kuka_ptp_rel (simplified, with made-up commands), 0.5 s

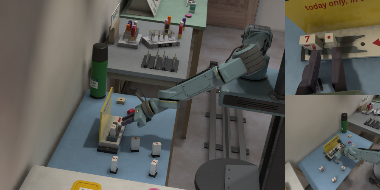R joints -86 79 -53 91 15 -5 -118, 537 474 95, 82 11 -57, 13 -99 0, 20. Torso joints 528. Camera 281 2031 1053, 11 -88 -47, -98 -18 9

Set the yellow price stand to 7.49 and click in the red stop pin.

PTP_REL {A1 5.71, A2 -7.67, A3 10.45, A4 8.29, A5 -5.65, A6 -25.68, A7 -3.44}
GRIP(45.0)
SET_torso({t1 -1.6})
